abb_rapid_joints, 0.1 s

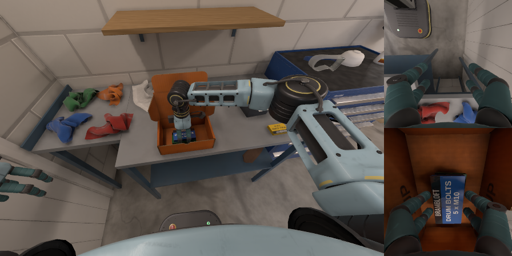R joints 91 15 -101 87 -88 80 69, 467 -4 37, 0 0 -100, -100 -4 0, 61, tips 18 -39 131, 19 38 131, -19 39 131, -19 -38 131. L joints 110 119 -94 134 -88 107 108, 259 438 136, 0 0 -100, -3 100 0, 74, tips 19 45 131, 19 -45 131, -19 -44 131, -19 45 131. Torso joints 641. Base. Head -6 52. Camera 127 -6 514, 61 -7 -79, -10 -99 0
T_ROB_R: MoveAbsJ [91.5,14.8,-100.8,86.5,-88.2,79.7,69.1], vmax, fine, tool0;
T_ROB_R: g_MoveTo 61.1;
T_ROB_R: Set_thumb [18.5,-38.9,130.9];
T_ROB_R: Set_index [18.6,38.5,131.3];
T_ROB_R: Set_middle [-18.6,38.6,131.3];
T_ROB_R: Set_ring [-18.6,-38.3,131.3];
T_ROB_L: MoveAbsJ [110.5,118.9,-94.5,134.3,-87.8,106.5,107.6], vmax, fine, tool0;
T_ROB_L: g_MoveTo 73.9;
T_ROB_L: Set_thumb [18.6,45.1,130.7];
T_ROB_L: Set_index [18.6,-44.9,131.3];
T_ROB_L: Set_middle [-18.6,-44.2,131.2];
T_ROB_L: Set_ring [-18.6,44.7,131.1];
Set_torso [641.4];
Set_base [0.0,0.0,0.0];
Set_head [-6.0,52.0];

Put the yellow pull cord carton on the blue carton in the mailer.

T_ROB_R: MoveAbsJ [91.6,14.8,-100.6,86.6,-88.0,79.9,69.1], vmax, fine, tool0;
T_ROB_R: g_MoveTo 64.0;
T_ROB_R: Set_thumb [18.5,-39.6,130.9];
T_ROB_R: Set_index [18.6,39.7,131.3];
T_ROB_R: Set_middle [-18.6,39.7,131.3];
T_ROB_R: Set_ring [-18.6,-39.5,131.3];
T_ROB_L: g_MoveTo 73.3;
T_ROB_L: Set_index [18.6,-45.0,131.3];
T_ROB_L: Set_middle [-18.6,-44.4,131.2];
Set_base [0.1,-0.1,0.0];
